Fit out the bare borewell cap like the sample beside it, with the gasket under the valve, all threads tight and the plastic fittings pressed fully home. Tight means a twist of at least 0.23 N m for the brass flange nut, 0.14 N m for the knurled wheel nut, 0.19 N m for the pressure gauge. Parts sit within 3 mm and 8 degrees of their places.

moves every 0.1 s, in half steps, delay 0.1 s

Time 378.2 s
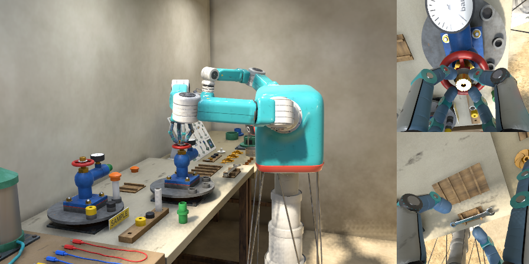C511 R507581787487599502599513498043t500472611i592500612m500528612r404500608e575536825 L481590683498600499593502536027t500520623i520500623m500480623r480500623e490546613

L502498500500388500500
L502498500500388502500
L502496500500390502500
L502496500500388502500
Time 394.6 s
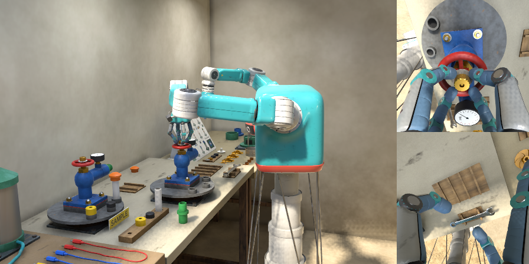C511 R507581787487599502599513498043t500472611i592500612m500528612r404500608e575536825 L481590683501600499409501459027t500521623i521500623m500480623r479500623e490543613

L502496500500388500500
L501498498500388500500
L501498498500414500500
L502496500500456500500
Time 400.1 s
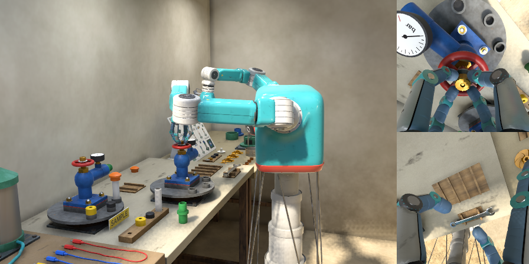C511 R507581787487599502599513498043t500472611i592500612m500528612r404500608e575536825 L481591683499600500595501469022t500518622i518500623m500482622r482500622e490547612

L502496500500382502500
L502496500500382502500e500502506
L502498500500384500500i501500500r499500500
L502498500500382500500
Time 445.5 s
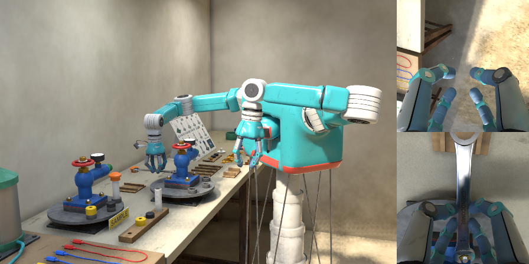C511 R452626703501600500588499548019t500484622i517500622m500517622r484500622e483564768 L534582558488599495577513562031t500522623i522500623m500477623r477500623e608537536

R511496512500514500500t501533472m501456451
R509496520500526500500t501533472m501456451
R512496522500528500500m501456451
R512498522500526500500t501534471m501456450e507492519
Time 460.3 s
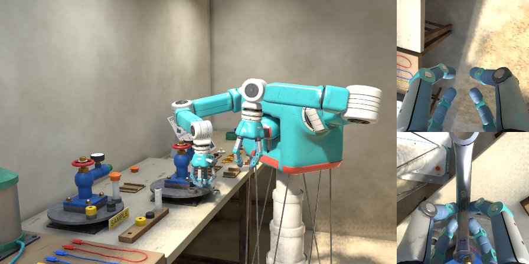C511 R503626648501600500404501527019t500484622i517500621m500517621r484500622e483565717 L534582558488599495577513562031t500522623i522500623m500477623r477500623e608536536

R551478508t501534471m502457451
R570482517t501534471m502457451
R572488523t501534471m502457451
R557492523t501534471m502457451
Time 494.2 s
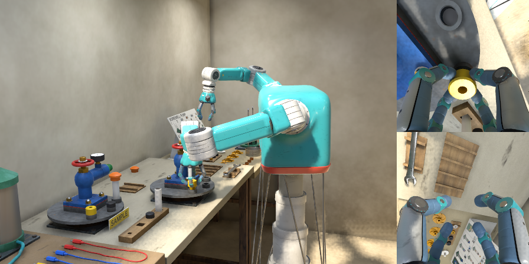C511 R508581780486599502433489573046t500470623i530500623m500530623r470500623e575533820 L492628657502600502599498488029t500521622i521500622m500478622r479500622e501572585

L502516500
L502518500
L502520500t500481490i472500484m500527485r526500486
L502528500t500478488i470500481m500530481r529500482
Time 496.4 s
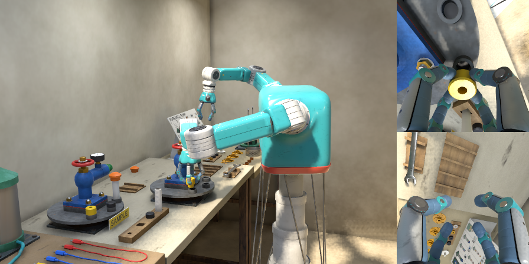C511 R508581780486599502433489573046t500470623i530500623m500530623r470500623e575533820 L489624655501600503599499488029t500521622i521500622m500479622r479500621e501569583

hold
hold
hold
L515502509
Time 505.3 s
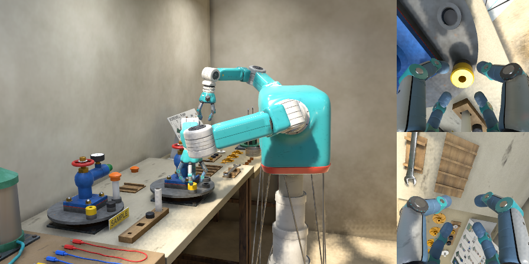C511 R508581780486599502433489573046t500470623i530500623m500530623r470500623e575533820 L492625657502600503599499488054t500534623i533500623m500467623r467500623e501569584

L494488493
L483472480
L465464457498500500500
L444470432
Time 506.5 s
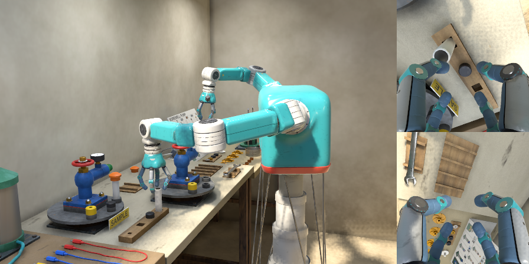C511 R508581780486599502433489573046t500470623i530500623m500530623r470500623e575533820 L458620617501600501600499490054t500534623i533500623m500467623r467500623e508562566

L488562484499500502500
L499558496
L502542500
L502518501
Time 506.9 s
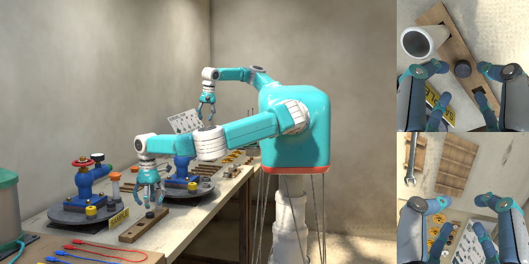C511 R508581780486599502433489573046t500470623i530500623m500530623r470500623e575533820 L455632614501600500600499490054t500534623i533500623m500467623r467500623e508567567

hold
hold
hold
hold
L500522498
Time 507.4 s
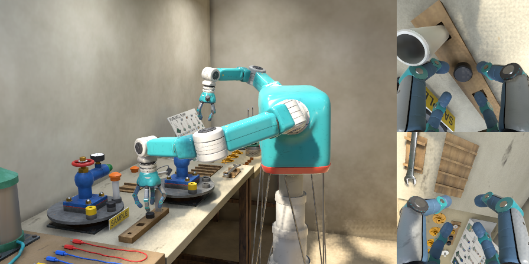C511 R508581780486599502433489573046t500470623i530500623m500530623r470500623e575533820 L455634614500600500600500490054t500534623i533500623m500467623r467500623e508568567

L500544498
L501544498
L500526498
L502512500
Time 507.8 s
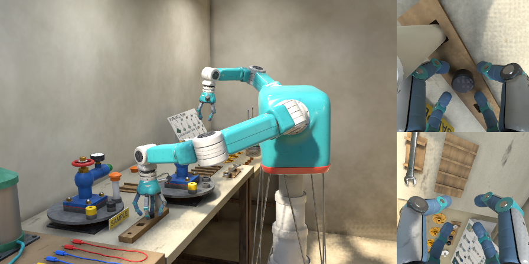C511 R508581780486599502433489573046t500470623i530500623m500530623r470500623e575534820 L455642614500600500600500490054t500534623i533500623m500467623r467500623e508572568

hold
hold
Lt500496500i497500500m500503500r503500500
Lt500488500i489500500m500511500r511500500
hold
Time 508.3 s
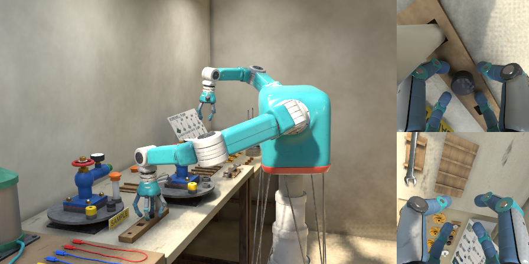C511 R508581780486599502433489573046t500470623i530500623m500530623r470500623e575533820 L455642614500600500600500490053t500533623i533500623m500467623r466500623e508573569

Lt500488500i489500500m500511500r511500500
Lt500496500i489500500m500503500r511500500
Lt500494498i494500498m500509497r506500498
L500502500t500493496i495500497m500510496r504500497
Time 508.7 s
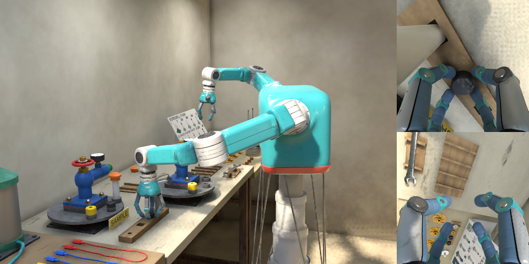C511 R508581780486599502433489573046t500470623i530500623m500530623r470500623e575533820 L455642614500600500600500490039t500525624i521500623m500473624r478500623e508573569

L500494500
L502482500
L502462500i495500498m500506498r506500498
L502456500t500496499i493500497m500506498r507500498
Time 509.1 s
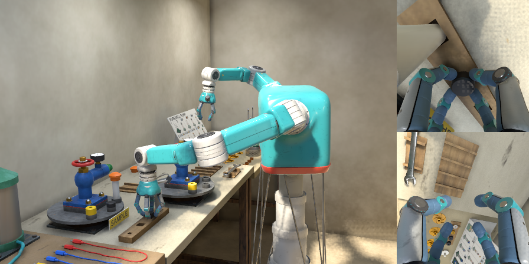C511 R508581780486599502433489573046t500470623i530500623m500530623r470500623e575534820 L455641614500600500600500490029t500521622i520500622m500479622r478500621e508572568

L502470500t500495498i492500496m500507497r508500497
Lt500494498i491500496m500508497r509500497
Lt500493497i490500495m500509496r511500495
Lt500492497i489500495m500510496r512500495
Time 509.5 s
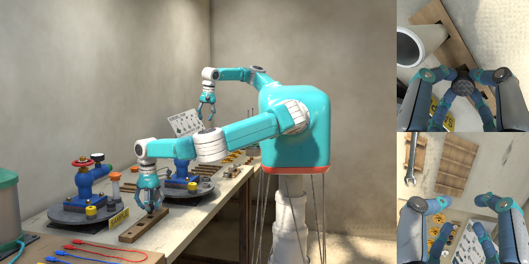C511 R508581780486599502433489573046t500470623i530500623m500530623r470500623e575533820 L455635614500600500600500490027t500520622i520500621m500479621r479500621e508569567

L502492500t500492496i488500494m500511495r513500494
L502468500t500491496i487500494m500513495r514500494
L502440500500498500500t500490495i485500493m500514494r515500493
L505416505t500489495i484500492m500515493r516500492
L514404513500496500500i483501491m500516492r517501491
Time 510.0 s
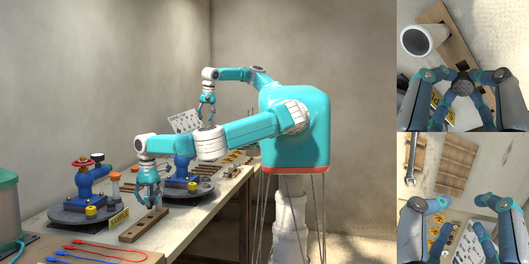C511 R508581780486599502433489573046t500470623i530500623m500530623r470500623e575533820 L455629614500600500600500491027t500520622i519500621m500480621r479500621e508566566

L534416539498494500500t500488494i482501491m500517491r519501490
L557442564498494500500t500487494i481501490m500518491r520501490
L573468585500494502500t500486493i480501489m500519490r520501489
L581486591500492502500t500485492i479501488m500520489r522501488
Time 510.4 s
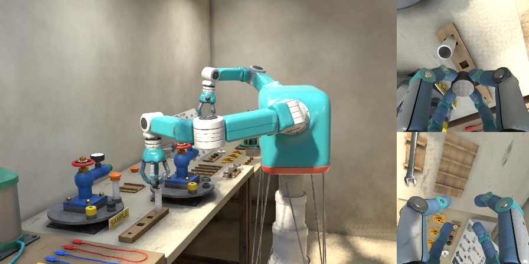C511 R508581780486599502433489573046t500470623i530500623m500530623r470500623e575533820 L461613622500600499600500494026t500520622i519500621m500480621r480500621e507559567

L584498595500492500500i478501488m500521489
L584502596498492500500t500484491i477501487m500522487r524501486
L584504596498492500500t500483491i476501486m500523487r525501486
L584506595500492500500t500482490i475501485m500524486r526501485
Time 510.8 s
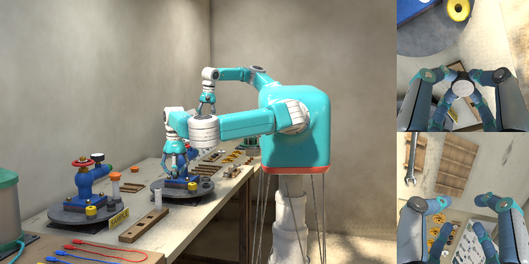C511 R508581780486599502433489573046t500470623i530500623m500530623r470500623e575533820 L479612642499600499600501500026t500519621i519500621m500480621r480500621e503560575

L583508593500492500500i474501484m500525485r527501484
L581510591500492500500t500481489i473501483m500526484r527501483
L567518576t500480488i472501482m500527483r528501482
L549526554502496501500i472501481m500528482r529501481
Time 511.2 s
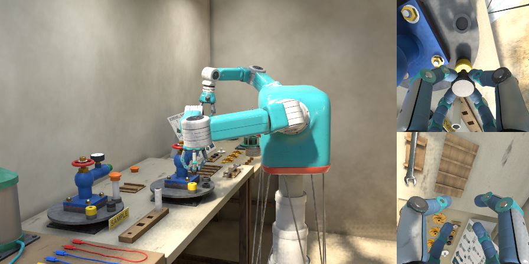C511 R508581780486599502433489573046t500470623i530500623m500530623r470500623e575533820 L496614663498600498600502506025t500519621i519500621m500480621r480500621e498563592

L527538526t500479487i471501480m500529481r530501480
L510544508i470501480m500530480r531501479
L500530500
L500508500500500500500
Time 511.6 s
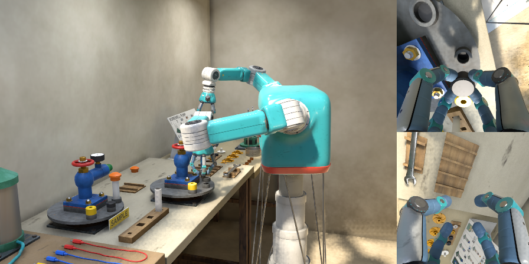C511 R508581780486599502433489573046t500470623i530500623m500530623r470500623e575533820 L503622670498600499600502507025t500519621i519500621m500481621r480500621e497568599

L502498500
hold
L502498501i470501480r531501479
L511502510i470501480r531501479
L519508518501500498500i470501480r531501479
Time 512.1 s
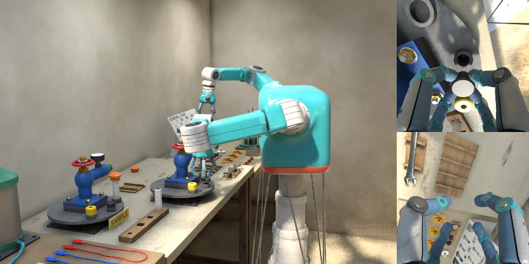C511 R508581780486599502433489573046t500470623i530500623m500530623r470500623e575533820 L503624670498600499600502507025t500519621i519500621m500481621r480500621e497569599

L519510518i470501480r531501479
L511512512i470501480r531501479
L505510505i470502480r531501479
L502508501i470502480r531502479
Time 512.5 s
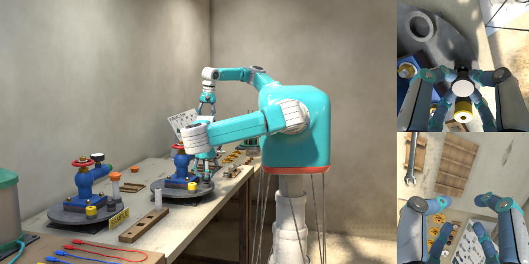C511 R508581780486599502433489573046t500470623i530500623m500530623r470500623e575533820 L506626674499600499600501507025t500519621i519500621m500481621r480500621e498571603

L502508500i470502480r531502479
L502508500i470502480r531502479
L502510500i470502480r531502479
L502514500i471502480r531502479
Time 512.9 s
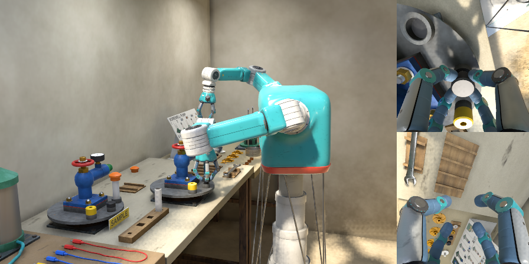C511 R508581780486599502433489573046t500470623i530500623m500530623r470500623e575533820 L506628674499600499600501508025t500519621i519500621m500481621r480500621e498573603

L502520501i471502480r531502479
L502522501i471502480r531502479
L502520501i471502480r531502479
L502522501i471502481m500529481r531502480
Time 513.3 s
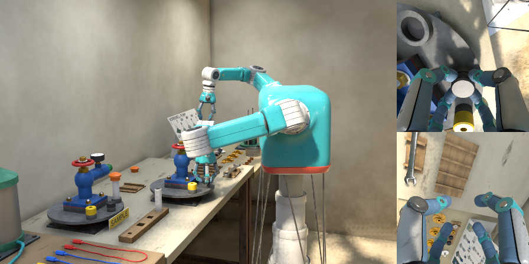C511 R508581780486599502433489573046t500470623i530500623m500530623r470500623e575533820 L506631674498600499600502508025t500519621i518500620m500481620r480500620e498574603

L502518501
L502520501
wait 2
L502514501
L502510501
L502506501
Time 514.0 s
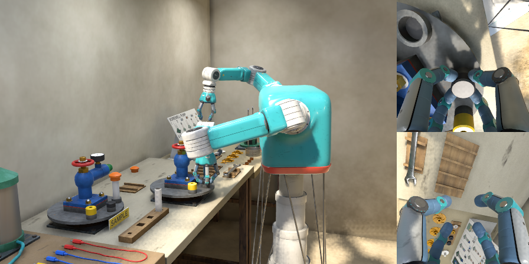C511 R508581780486599502433489573046t500470623i530500623m500530623r470500623e575534820 L506632674499600499600502507025t500519621i518500620m500481620r480500620e498574603

L502504501
L502502501
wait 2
L502498501
L502494501
L502492501t500478487i470500480m500530480r530500480
hold
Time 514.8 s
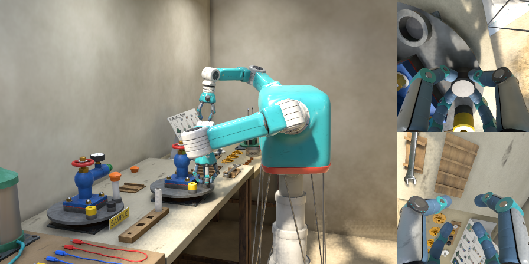C511 R508581780486599502433489573046t500470623i530500623m500530623r470500623e575534820 L506631674499600499600501508025t500519621i518500620m500481620r480500621e498574603

hold
Lt500488495i483500492m500517492r517500492
Lt500500499i499500500m500501500r501500500
Lt500501500i501500500m500499500r499500500
Lt500502500i502500500m500498500r498500500
Lt500503499i503500499m500497499r497500499
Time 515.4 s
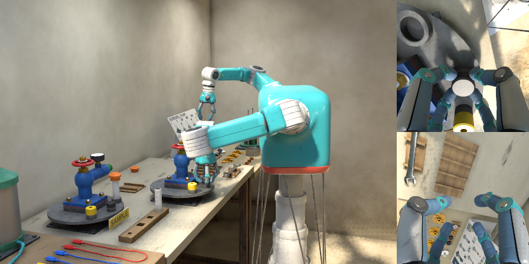C511 R508581780486599502433489573046t500470623i530500623m500530623r470500623e575533820 L506631674499600499600501507029t500521621i520500621m500478622r478500622e498574603

Lt500507500i508500500m500494500r494500500
Lt500508501i509500501m500492501r492500501
Lt500507502i508500502
Li505500502
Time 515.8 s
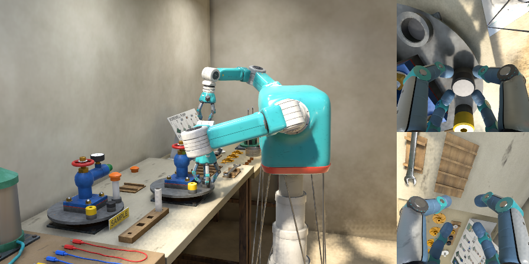C511 R508581780486599502433489573046t500470623i530500623m500530623r470500623e575533820 L506631674499600499600501507042t500528622i527500622m500472622r472500622e498574603

Lt500503501i503500501m500497501r498500501
hold
hold
L502486500i501500500
L502464500e498490499
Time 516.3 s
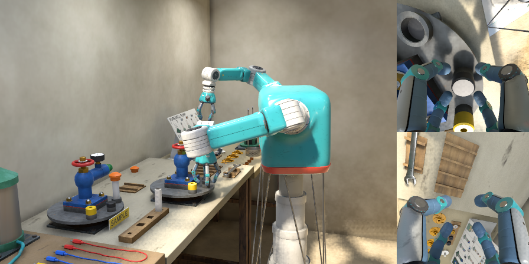C511 R508581780486599502433489573046t500470623i530500623m500530623r470500623e575533820 L506631674499600499600501507049t500532623i531500623m500469623r468500623e498574603

L502458500
hold
hold
hold
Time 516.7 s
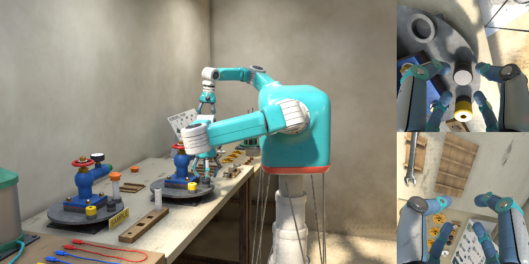C511 R508581780486599502433489573046t500470623i530500623m500530623r470500623e575533820 L506625674499600499600501507050t500532623i532500623m500469623r468500623e498571603

L498480484t500497499i497500499m500503499r504500499
L495462462500498500500t500493498i490500497m500510497r510500497
L488460429t500497499i496500499m500504499r504500499
L482470403500496500500t500502501i502500501m500498501r498500501
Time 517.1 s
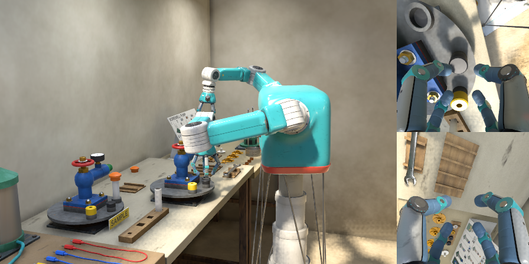C511 R508581780486599502433489573046t500470623i530500623m500530623r470500623e575533820 L505620668499600499600501508041t500528622i527500622m500473621r474500622e498569599

L474480389
L464486388500496500500
L446488398500494498500
L425488416500494498500
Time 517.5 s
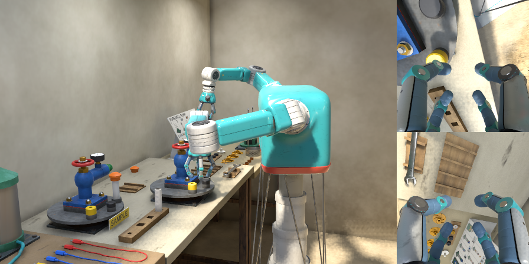C511 R508581780486599502433489573046t500470623i530500623m500530623r470500623e575533820 L498616645499600500599501511047t500531623i530500623m500470623r470500623e503564576

L404488439500496500500
L393488459500496500500
L391492476500496500500
L395496485500496500500
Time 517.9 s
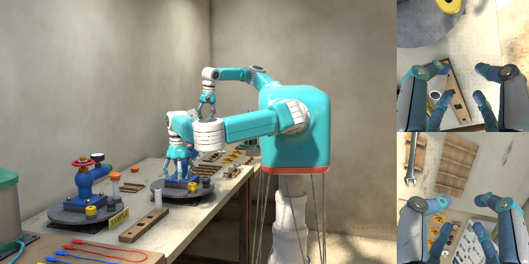C511 R508581780486599502433489573046t500470623i530500623m500530623r470500623e575533820 L477614633500600500599500515048t500531623i531500623m500470623r470500623e507561567

L419508489
L447514493
L474510496
hold
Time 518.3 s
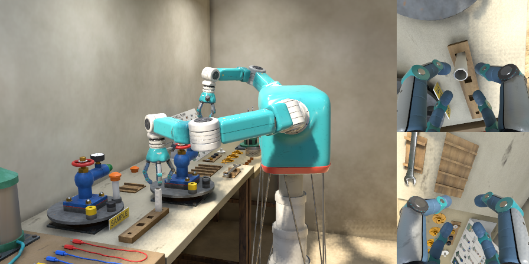C511 R508581780486599502433489573046t500470623i530500623m500530623r470500623e575533820 L461617630501600500599499516048t500531623i531500623m500470623r470500623e504561572

hold
hold
L502516501
L502534501
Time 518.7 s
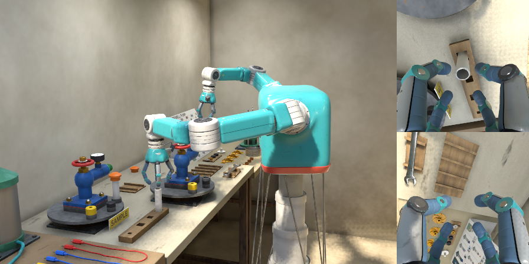C511 R508581780486599502433489573046t500470623i530500623m500530623r470500623e575533820 L461617631500600500599500516048t500531623i531500623m500470623r470500623e504562573

L502540501
L500536502
L502528501
L502516500
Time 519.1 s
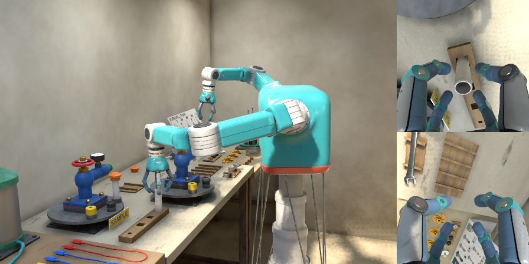C511 R508581780486599502433489573046t500470623i530500623m500530623r470500623e575533820 L461626631500600500599500516048t500531623i531500623m500470623r470500623e504566574

L502506500
hold
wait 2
Lt500491500i492500500m500508500r509500500
Lt500488500i488500500m500512500r512500500
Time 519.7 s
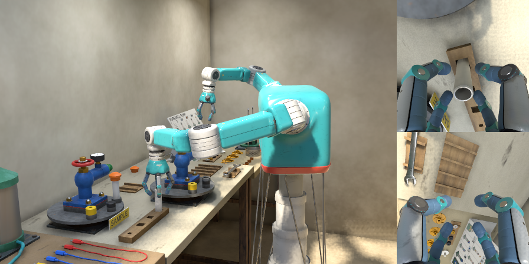C511 R508581780486599502433489573046t500470623i530500623m500530623r470500623e575533820 L461628631500600500599500516048t500531623i531500623m500470623r470500623e504567574

Lt500487500i488500500m500512500r513500500
Lt500487500i488500500m500512500r513500500
Lt500496499i495500498m500505498r506500498
Lt500489494i483500492m500517492r517500491
